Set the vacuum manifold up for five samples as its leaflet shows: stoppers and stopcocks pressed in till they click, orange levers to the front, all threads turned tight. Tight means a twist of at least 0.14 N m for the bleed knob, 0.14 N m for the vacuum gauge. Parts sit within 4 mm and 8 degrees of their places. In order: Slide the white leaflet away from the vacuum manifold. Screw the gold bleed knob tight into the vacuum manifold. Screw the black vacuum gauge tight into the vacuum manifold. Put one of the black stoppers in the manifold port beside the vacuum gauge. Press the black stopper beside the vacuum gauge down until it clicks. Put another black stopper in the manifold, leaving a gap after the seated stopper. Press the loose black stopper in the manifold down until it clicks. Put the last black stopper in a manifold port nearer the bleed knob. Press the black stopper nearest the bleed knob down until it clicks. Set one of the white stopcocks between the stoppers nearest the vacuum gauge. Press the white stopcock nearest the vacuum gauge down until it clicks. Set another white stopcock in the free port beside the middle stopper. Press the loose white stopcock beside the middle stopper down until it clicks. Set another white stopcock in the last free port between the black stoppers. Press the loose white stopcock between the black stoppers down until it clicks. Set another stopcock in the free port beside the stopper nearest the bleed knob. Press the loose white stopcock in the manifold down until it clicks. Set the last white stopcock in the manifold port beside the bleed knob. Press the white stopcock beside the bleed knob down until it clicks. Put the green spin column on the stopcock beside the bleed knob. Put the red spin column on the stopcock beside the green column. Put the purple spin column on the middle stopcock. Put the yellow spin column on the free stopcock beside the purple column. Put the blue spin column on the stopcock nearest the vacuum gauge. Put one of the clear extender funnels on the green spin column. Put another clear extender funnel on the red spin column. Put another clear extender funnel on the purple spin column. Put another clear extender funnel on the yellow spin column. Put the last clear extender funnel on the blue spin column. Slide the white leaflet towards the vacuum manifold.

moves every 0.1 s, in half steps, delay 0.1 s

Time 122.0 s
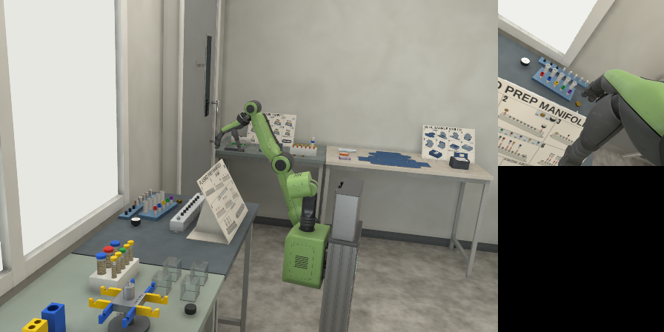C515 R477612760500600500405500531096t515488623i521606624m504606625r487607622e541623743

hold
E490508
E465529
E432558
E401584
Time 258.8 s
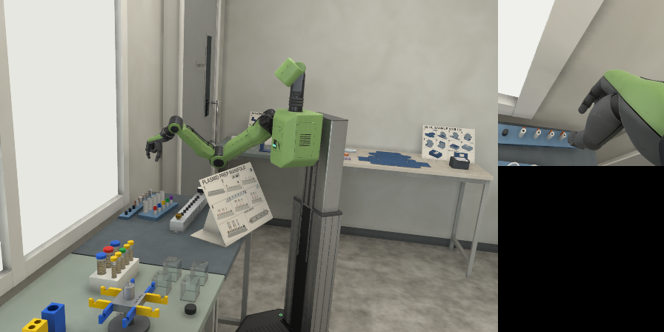C515 R381639784488599504413488548021t515522624i515571626m506544574r490540566e464635797

R459560424500466500500
R458564420500466500500
R458564420498468502500
R458568420498468502500
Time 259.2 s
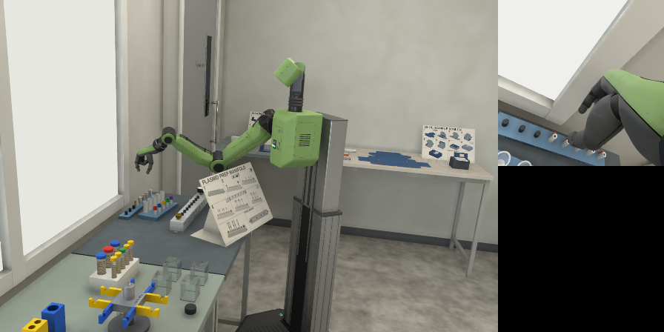C515 R372652768488599501404488526021t515522624i515571626m506544574r490540566e465639785

R458574420500470502500
R462580427500474500500
R465584435500478500500
R471586448498482502500
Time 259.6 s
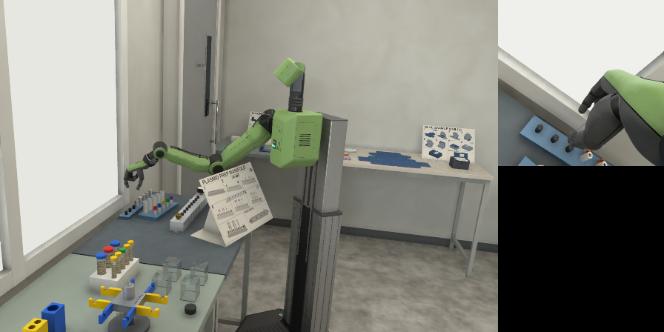C515 R364669752489599498401489506021t515522624i515571626m506544574r490540566e463638774

R480586463498486502500
R490576477500490502500
R496558488
R497530496
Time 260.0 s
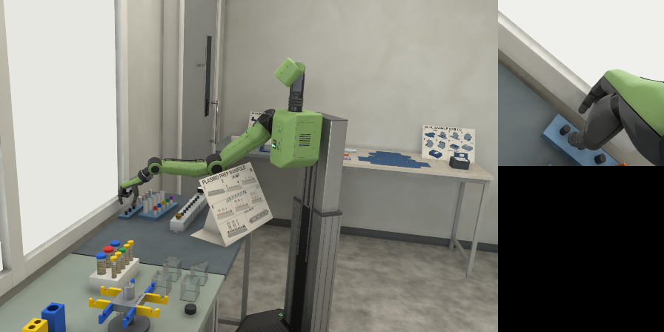C515 R361685747488599497401488499021t515522624i515571626m506544574r490540566e462637769

R498510500500500500500
R500500500
hold
R500502500t500505500i500495500
R500516502t500513500i501487500
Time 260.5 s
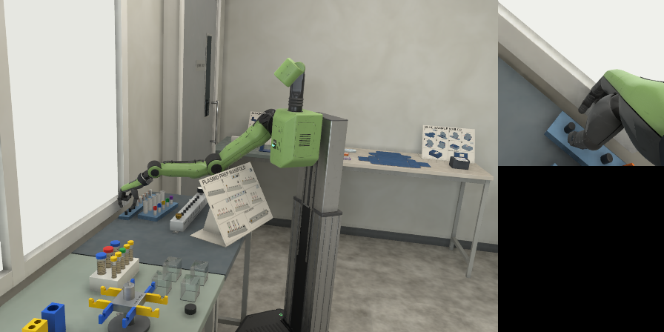C515 R361686747488599497401488498021t515522624i515571626m506544574r490540566e462636769

R502528500500498500500i501487500
R502530500t500510500i500493500
R500524500i500496500
Rt500501499i500496499
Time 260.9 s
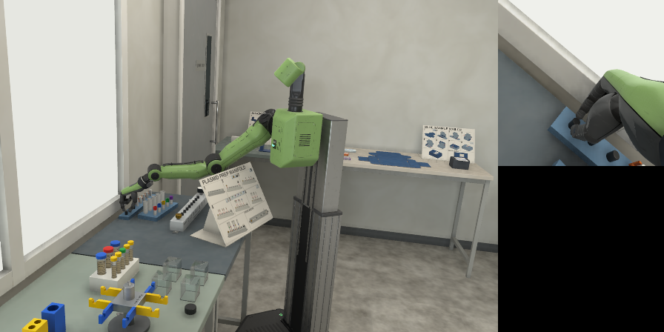C515 R361691747488599497401488498003t515534625i515560626m506543574r490540566e461636768

Rt501505498i502489497m500500498r500500498
R500500500t501507497i502488496m500500497r500500497
Rt501511497i502487496m500500497r500500497
Rt501513496i502487496m500500497r500500497
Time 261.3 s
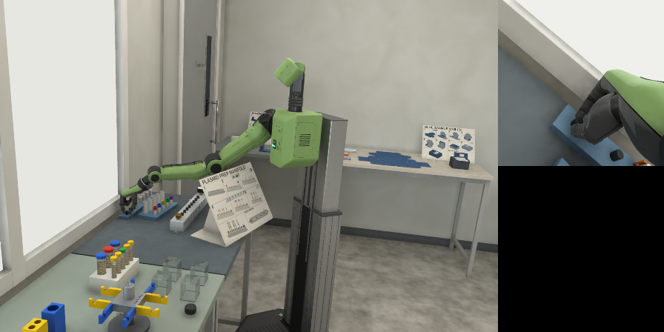C515 R361693747488599497401488498002t515534624i516558626m506544572r490540564e461635768

Rt501514496m500500497r500500497
Ri502487495m500500497
R500496500t501512496m500500497r500500497
R500482500t501510497i502489496m500500497
